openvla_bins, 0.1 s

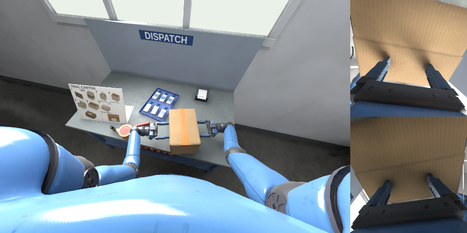R 160 87 823, -100 4 -2, 5 85 -53, 94. L -52 95 817, 100 -4 2, -5 -84 53, 94. Base. Camera 877, 0 -54 -84

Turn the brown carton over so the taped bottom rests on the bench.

127 127 126 126 128 128 254 130 127 126 126 128 128 255 128 128 128
